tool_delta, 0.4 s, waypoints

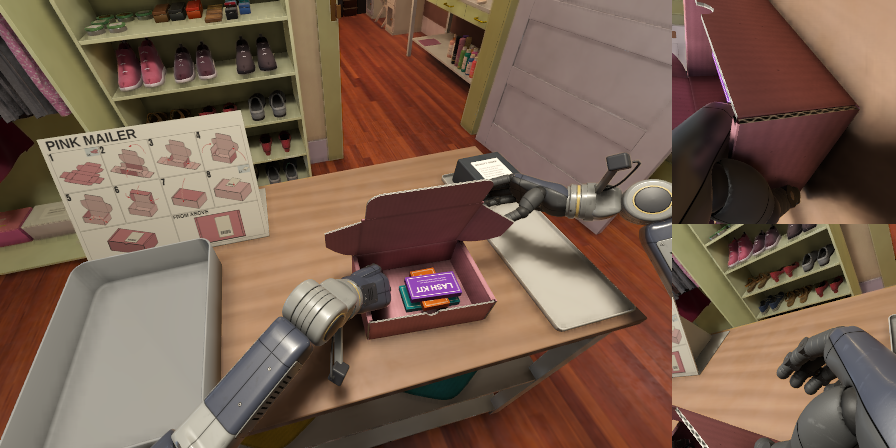R 265 434 431, -89 42 -18, -21 -1 98, 55, tips 15 12 124, 21 82 126, 4 82 126, -12 82 121, -27 84 110. L 22 566 333, -21 77 60, -98 -11 -19, 3, tips 12 -37 124, 19 -55 124, 4 -55 123, -13 -54 121, -27 -56 109. Base. Camera 584, -4 73 68, 100 5 0

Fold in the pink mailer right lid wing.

R517480536500500501505t501494500m500499500r500499500 L507501510499502500497t510454471i501522490m501507496r501505498l500500500 B500500500
